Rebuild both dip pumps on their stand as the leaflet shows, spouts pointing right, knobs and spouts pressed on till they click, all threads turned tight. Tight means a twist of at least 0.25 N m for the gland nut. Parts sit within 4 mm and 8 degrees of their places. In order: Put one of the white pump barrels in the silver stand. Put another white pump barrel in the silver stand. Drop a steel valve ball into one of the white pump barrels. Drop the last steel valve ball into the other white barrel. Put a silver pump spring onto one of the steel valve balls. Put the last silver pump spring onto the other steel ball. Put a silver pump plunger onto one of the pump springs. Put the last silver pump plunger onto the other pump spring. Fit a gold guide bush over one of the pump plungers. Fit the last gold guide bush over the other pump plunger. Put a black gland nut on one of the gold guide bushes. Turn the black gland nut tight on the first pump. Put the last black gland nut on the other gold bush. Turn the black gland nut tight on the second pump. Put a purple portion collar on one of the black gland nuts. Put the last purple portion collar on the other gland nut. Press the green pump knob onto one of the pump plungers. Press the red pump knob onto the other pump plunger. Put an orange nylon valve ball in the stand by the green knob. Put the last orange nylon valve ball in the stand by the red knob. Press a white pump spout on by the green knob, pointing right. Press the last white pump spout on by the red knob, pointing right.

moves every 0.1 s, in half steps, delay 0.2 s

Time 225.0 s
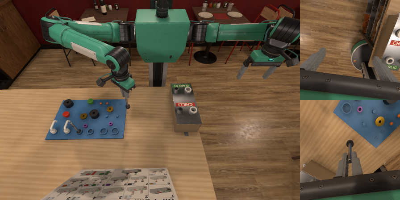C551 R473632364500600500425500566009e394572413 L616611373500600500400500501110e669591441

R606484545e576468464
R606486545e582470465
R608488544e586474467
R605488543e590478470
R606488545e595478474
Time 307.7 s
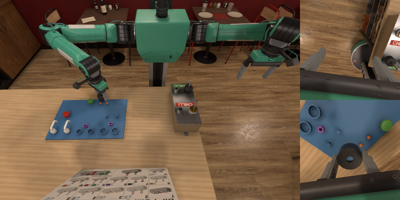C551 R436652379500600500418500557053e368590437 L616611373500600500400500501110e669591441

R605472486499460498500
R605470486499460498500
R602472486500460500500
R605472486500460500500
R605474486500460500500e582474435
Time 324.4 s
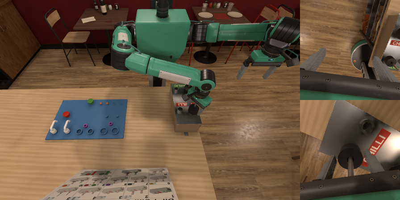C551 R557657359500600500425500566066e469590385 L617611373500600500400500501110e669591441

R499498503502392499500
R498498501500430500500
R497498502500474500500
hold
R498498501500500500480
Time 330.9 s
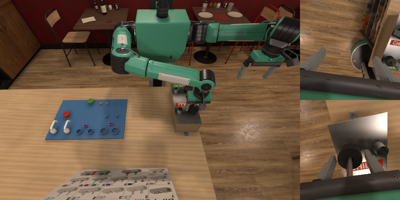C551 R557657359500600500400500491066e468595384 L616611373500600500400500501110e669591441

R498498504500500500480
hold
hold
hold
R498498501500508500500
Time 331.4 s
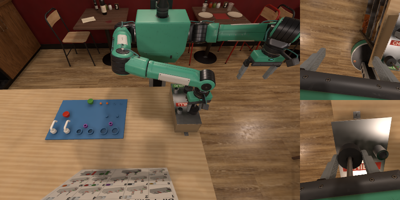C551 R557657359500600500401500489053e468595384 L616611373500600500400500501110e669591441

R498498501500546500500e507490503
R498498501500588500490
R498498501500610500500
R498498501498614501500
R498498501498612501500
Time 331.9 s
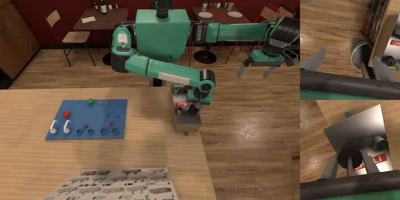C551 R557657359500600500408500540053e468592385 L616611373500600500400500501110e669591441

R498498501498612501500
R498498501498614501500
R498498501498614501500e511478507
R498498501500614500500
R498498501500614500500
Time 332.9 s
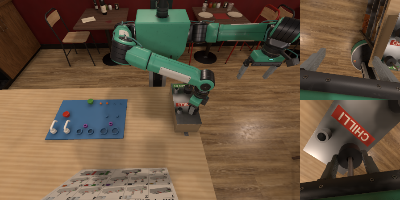C551 R557657359501600500577500564053e470582388 L616611373500600500400500501110e669591441

R498500501500614500500
R498500501498614501500
R498500501498614501500
R498500501499614503500
R498500501499612503500
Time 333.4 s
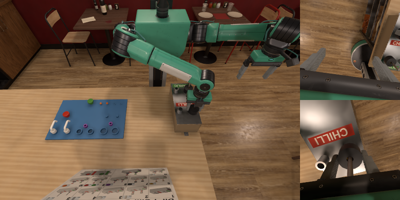C551 R557657359501600500594499467053e473575391 L616611373500600500400500501110e669591441

R498500501501614502500
R498500501501606502500
R498500501501568502500
R498500501501528502500
hold
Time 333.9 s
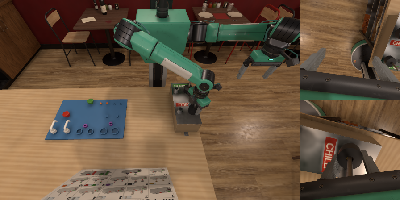C551 R557657359500600500535500406053e477569395 L617611373500600500400500501110e669591441

R498500501500506500500
hold
hold
R498500501500504500513
hold
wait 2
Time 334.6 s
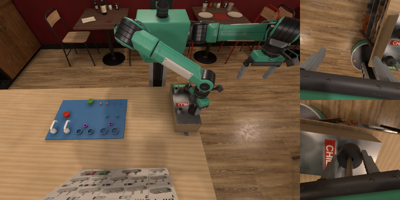C551 R557658359500600500533500406066e478569395 L616611373500600500400500501110e669591441

R498494504
R497480502
R497462502
R497434502
R496414505
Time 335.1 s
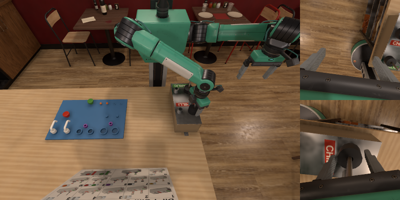C551 R557655359500600500532500405066e477567395 L617611373500600500400500501110e669591441

R482408502500496500500
R461420501500490500500
R428454498500482500500e438472506
R402488495500476500472e416482498
R390510494502474499500e406496493
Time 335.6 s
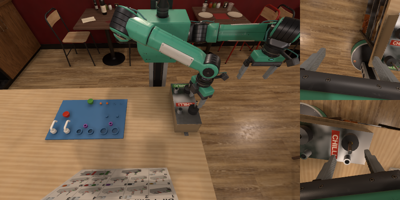C551 R552636359500600500536500407066e468557399 L617611373499600500400499501110e669591441

R389518496502474499500
R390524498500474500500
R392524497500474500500
R394526496501474502500
R394528496501476502500
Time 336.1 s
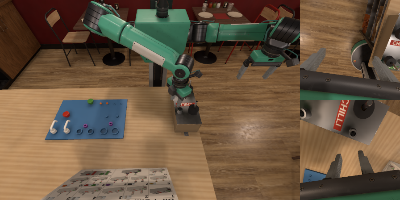C551 R524639357501600500557500418038e442557399 L616611372500600500400500501110e669591441

R391530495500474500500
R393530494500474500500
R394532496500474500500
R395534498498474501500e425526519
R395534498498474501500e427526522
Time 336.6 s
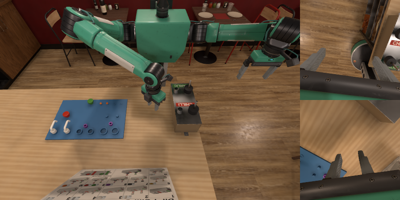C551 R496648356500600500575500433038e418563402 L616611373500600500400500501110e669591442

R396534496500476500500e428530524
R395538495500474500500
R395540495500474500500
R398542495500474500500e427560527
R399544497501476502500e430564527
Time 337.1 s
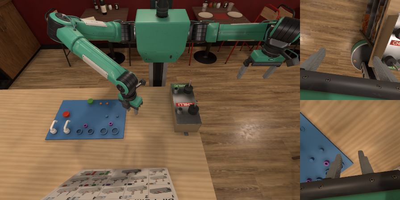C551 R469657354500600500588499453038e398571410 L616611373500600500400500501110e669591442

R406544497501476502500e443550529
R418542497498478501500e457538525
R435540498498482501500e463542521
R450536499500486500500e471546514
R467530500500490500500e483538506
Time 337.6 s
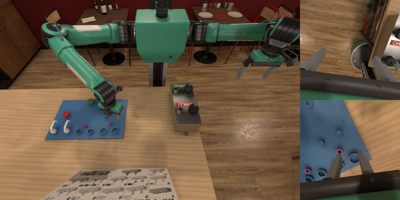C551 R445669353500600500596500473038e383585417 L616611373500600500400500501110e669591442

R481524500500492500500
hold
R498502501
hold
hold
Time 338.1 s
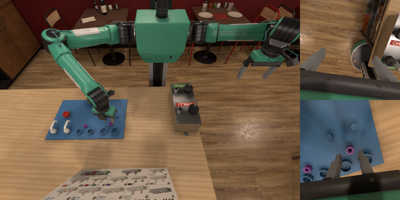C551 R439676353500600501598500480038e381590418 L616611372500600500400500501110e669591441

hold
hold
R501498502
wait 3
R500516504
R499532506
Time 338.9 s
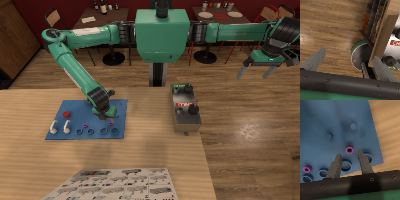C551 R439675353500600500598500480038e381590418 L616611373500600500400500501110e669591441

R498542504
R498540501
R501528502
R499512503
R499502503
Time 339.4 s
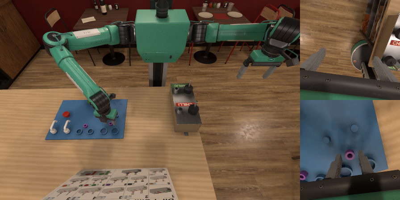C551 R439684353500600501598500480038e381594416 L616611372500600500400500501110e669591441

hold
R499498503500500500462
hold
hold
hold
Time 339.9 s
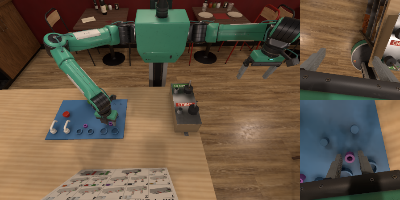C551 R439685353500600501598500480020e381594416 L616611373500600500400500501110e669591441

R498496501
R499482503
R505464504
R529444512
R555434524e518462491
R577432532
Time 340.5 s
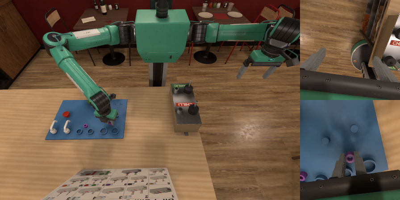C551 R440680354500600500598500480019e381592417 L616611372500600500400500501110e669591441

R589438536
R593444539500500500500
R594444538
R595448539e554462469
R595450539e559458470
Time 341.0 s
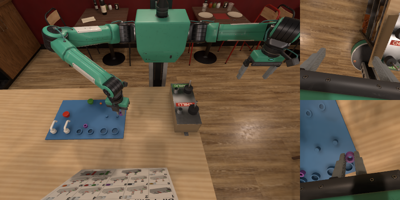C551 R462664362500600500598500480019e390582412 L616611373500600500400500501110e669591442

R596450541
R595452539
R595454539
R595456539
R596456541e579464476
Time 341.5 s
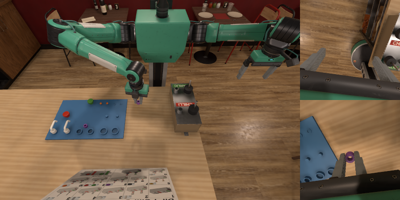C551 R487651371500600500598500480019e406571404 L616611373500600500400500501110e669591441

R598458540
R598458540
R596460541
R596460541
R598462540
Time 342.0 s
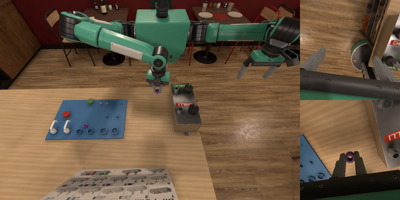C551 R513640381500600500598500480019e428562399 L617611373500600500400500501110e669591441

R599464542
R599466542e597478501
R595470539
R589476536
R575486533
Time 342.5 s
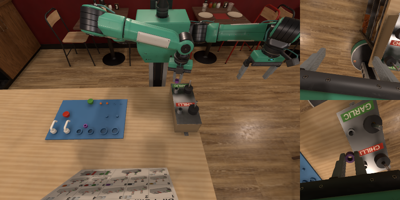C551 R540631391500600500598500480019e452556399 L617611373500600500400500501110e669591441

R561494526
R539504518
R521510511500500500500
R506510506
hold
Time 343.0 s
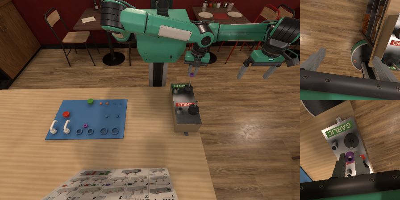C551 R556629397500600500598500480019e466556400 L617611373500600500400500501110e669591441

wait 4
R497498502
hold
hold
hold
R494512499
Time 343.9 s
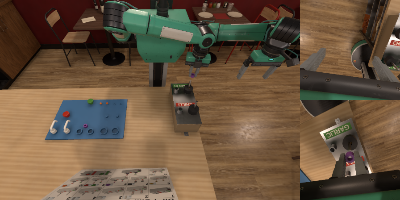C551 R557630397500600500598500480019e466556400 L616611373500600500400500501110e669591441

R492526498
R493534497
R497532499
R497532502
R498534504
R497548502
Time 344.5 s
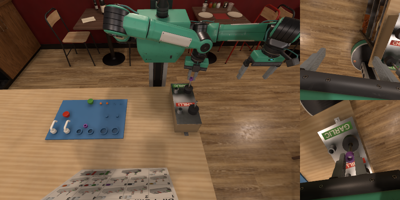C551 R556638396500600500598500480019e467559398 L616611372500600500400500501110e669591441

R498562501
R499556503
R499540503
R498520504
hold
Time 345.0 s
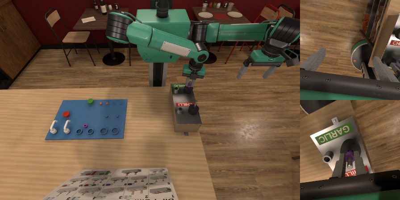C551 R556651396500600500598500480019e469565395 L617611372500600500400500501110e669591441

hold
hold
R498498501500500500515
hold
hold
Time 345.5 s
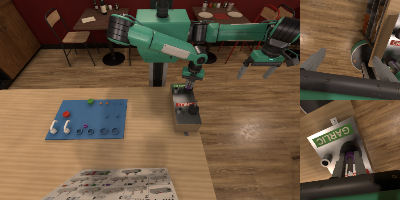C551 R556653397500600500598500480023e469565395 L616611373500600500400500501110e669591441

hold
R497496502
R497482502
R499460503
R499432503
R494412501
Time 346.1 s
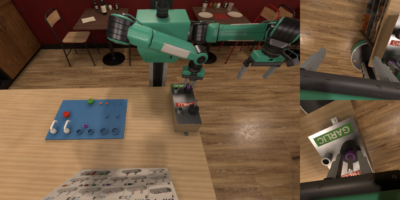C551 R556649396500600500598500480034e469564395 L617611372500600500400500501110e669591441

R467416492
R434436482500498500500
R408464473
R394486470500498500500
R391502469500498500500
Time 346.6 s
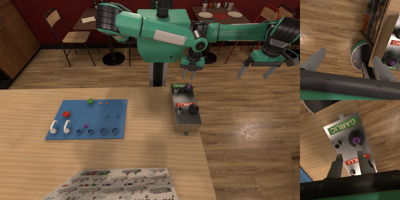C551 R545632393500600500598500481034e454557398 L617611373500600500400500501110e669591441

R391508469500498500504e401510508
R392514471
R392516471500498500500
R394518470
R393520468501498502500
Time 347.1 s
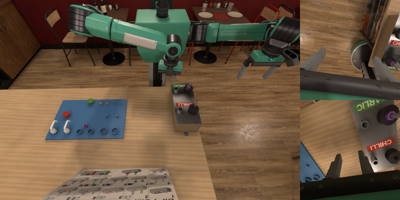C551 R517635385501600500598499482038e427560401 L617611373499600500400499501110e669591441

R393522468
R394522470498498501500e416528529
R395522471498498501500e420526534
R395524471e424532533
R395526471500498500500e427538534
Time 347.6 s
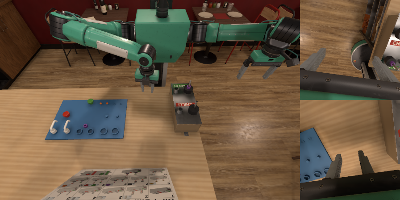C551 R489641376500600500599500484038e404567408 L616611373500600500400500501110e669591441

R395528469500498500500e431538536
R395530469e438536537
R395530469500498500500e442538539
R397528470e446536538
R395530471498498501500e452536537
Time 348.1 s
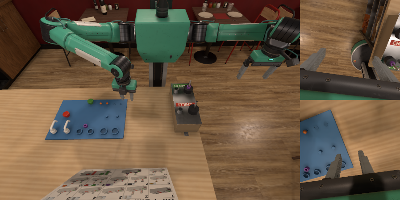C551 R462649368501600500599499486038e386577418 L616611373500600500400500501110e669591442

R397532470498498501500e458534535
R399534471e464534532
R401534470500498500500e469532529
R398536469
R399540471498498501500
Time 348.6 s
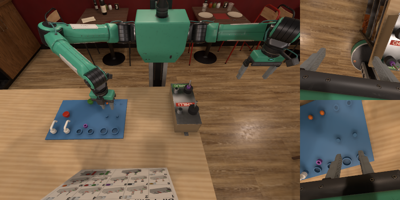C551 R436658360501600500599499488038e374586428 L616611373500600500400500501110e669591441

R402538472
R408538473498498501500
R417540477e493518504
R431538480
R447532484
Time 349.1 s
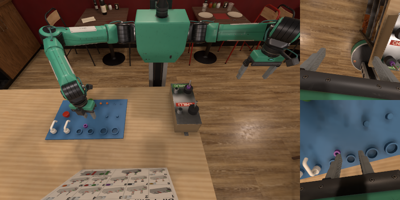C551 R411669353501600500599499489038e369594434 L616611373500600500400500501110e669591441

R466526491
R482522497500498500500
R493512500
hold
hold
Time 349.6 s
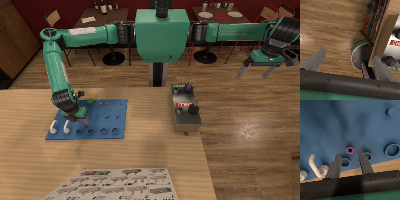C551 R402676350501600500600499490038e368596434 L616611373500600500400500501110e669591441

hold
hold
hold
R504498502
hold
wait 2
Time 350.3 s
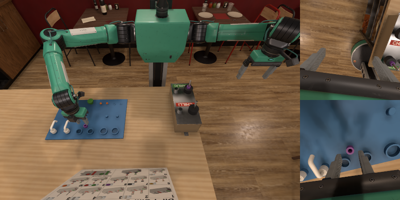C551 R403675350500600500600500490038e368596433 L616611373500600500400500501110e669591441

R501514502
R501532502
R501542502
R501540502
R499528503
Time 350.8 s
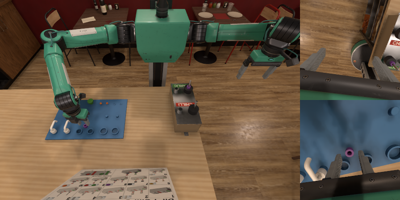C551 R403681350500600500600500490038e369598432 L616611373500600500400500501110e669591441

R499512503
R499502503
hold
R500498500498500501462
hold
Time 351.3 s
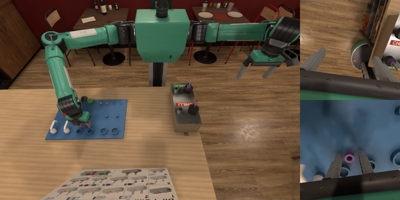C551 R403685350500600500600500490038e369600432 L616611373500600500400500501110e669591441

hold
R499498503
R499496503
R501480502
R508462502
R536446505e509474492
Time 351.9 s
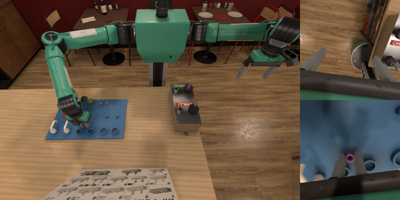C551 R403684350500600500600500490020e369599432 L616611373500600500400500501110e669591441

R566438508
R591438509
R601444510
R605448510
R605452510502500499500e541466456
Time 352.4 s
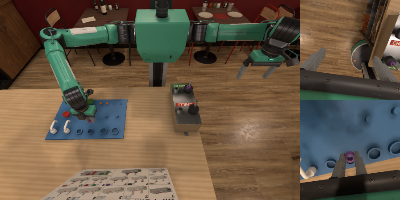C551 R420670351500600499600500490020e372592428 L616611373500600500400500501110e669591441

R608454510e547464451
R608454510e550464452
R609456512500500500500
R608458510
R608458510
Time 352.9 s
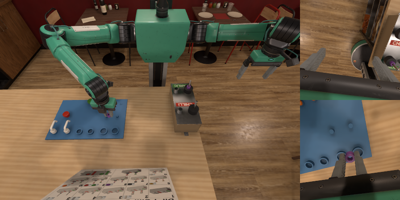C551 R448658353500600500599500490020e384583417 L616611373500600500400500501110e669591441

R607460509
R610460509e573468454
R610462509e579464457
R611462511
R608462510
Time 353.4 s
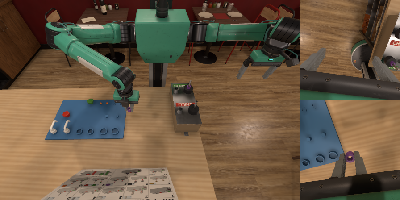C551 R477648355500600500599500490020e401575406 L616611372500600500400500501110e669591441

R608464510
R608466510
R611466511
R608466510
R608468510e599484481
